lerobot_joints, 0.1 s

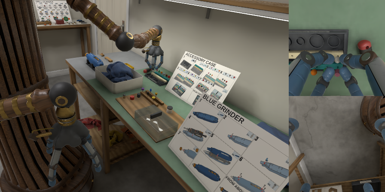R joints 86 37 -104 118 37 -104 -58, 503 -302 57, 0 0 -100, 0 100 0, 195, tips 0 -110 179, 109 0 179, 0 109 179, -109 0 179. L joints 3 52 83 86 -51 -92 -76, 507 713 77, 1 1 -100, -99 -15 -1, 22, tips 0 21 179, 21 0 179, 0 -21 178, -21 0 179. Torso joints 456. Base. Camera 903 -734 663, -26 83 -50, 94 34 7
{"right_j1.pos": 85.7, "right_j2.pos": 36.8, "right_j3.pos": -103.6, "right_j4.pos": 117.9, "right_j5.pos": 37.0, "right_j6.pos": -104.4, "right_j7.pos": -58.2, "right_grip.pos": 100, "right_thumb_x.pos": 0.0, "right_thumb_y.pos": -109.6, "right_thumb_z.pos": 178.9, "right_index_x.pos": 109.4, "right_index_y.pos": 0.0, "right_index_z.pos": 179.0, "right_middle_x.pos": 0.0, "right_middle_y.pos": 109.4, "right_middle_z.pos": 179.0, "right_ring_x.pos": -109.4, "right_ring_y.pos": 0.0, "right_ring_z.pos": 179.0, "left_j1.pos": 2.8, "left_j2.pos": 52.0, "left_j3.pos": 82.7, "left_j4.pos": 86.1, "left_j5.pos": -50.9, "left_j6.pos": -92.5, "left_j7.pos": -76.3, "left_grip.pos": 11, "left_thumb_x.pos": 0.0, "left_thumb_y.pos": 21.1, "left_thumb_z.pos": 179.0, "left_index_x.pos": 21.2, "left_index_y.pos": 0.3, "left_index_z.pos": 178.7, "left_middle_x.pos": -0.3, "left_middle_y.pos": -20.9, "left_middle_z.pos": 178.3, "left_ring_x.pos": -20.8, "left_ring_y.pos": 0.4, "left_ring_z.pos": 178.7, "t1.pos": 456.2, "forward.pos": 0.0, "left.pos": 0.0, "turn_left.pos": 0.0}

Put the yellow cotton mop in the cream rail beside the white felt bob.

{"right_j1.pos": 85.7, "right_j2.pos": 36.8, "right_j3.pos": -103.6, "right_j4.pos": 117.9, "right_j5.pos": 37.0, "right_j6.pos": -104.4, "right_j7.pos": -58.2, "right_grip.pos": 100, "right_thumb_x.pos": 0.0, "right_thumb_y.pos": -109.6, "right_thumb_z.pos": 178.9, "right_index_x.pos": 109.4, "right_index_y.pos": 0.0, "right_index_z.pos": 179.0, "right_middle_x.pos": 0.0, "right_middle_y.pos": 109.4, "right_middle_z.pos": 179.0, "right_ring_x.pos": -109.4, "right_ring_y.pos": 0.0, "right_ring_z.pos": 179.0, "left_j1.pos": -0.6, "left_j2.pos": 52.8, "left_j3.pos": 82.6, "left_j4.pos": 90.3, "left_j5.pos": -52.0, "left_j6.pos": -95.3, "left_j7.pos": -76.3, "left_grip.pos": 14, "left_thumb_x.pos": 0.0, "left_thumb_y.pos": 23.8, "left_thumb_z.pos": 178.6, "left_index_x.pos": 23.3, "left_index_y.pos": 0.3, "left_index_z.pos": 178.5, "left_middle_x.pos": -0.3, "left_middle_y.pos": -23.4, "left_middle_z.pos": 179.0, "left_ring_x.pos": -23.4, "left_ring_y.pos": 0.4, "left_ring_z.pos": 178.6, "t1.pos": 455.9, "forward.pos": 0.0, "left.pos": -0.1, "turn_left.pos": 0.0}
